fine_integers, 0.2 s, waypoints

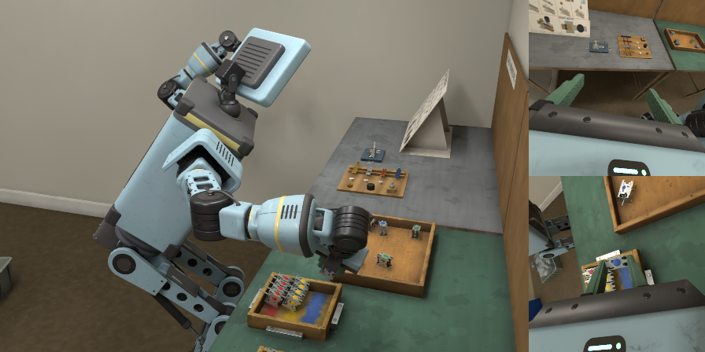R 423 -560 94, -12 60 -79, 88 -30 -36, 35. L 253 513 302, 72 -41 -56, -50 -86 -1, 110. Base. Camera 307 -1694 791, -3 92 -38, 100 3 -1
42328,-55959,9418,-21211,-13513,-3144,3489,25339,51274,30164,24966,-6870,13258,11000,0,0,0

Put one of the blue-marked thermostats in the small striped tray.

41539,-56380,8818,-20887,-13856,-2738,2509,25332,51303,30167,24964,-6865,13264,11000,9,58,9
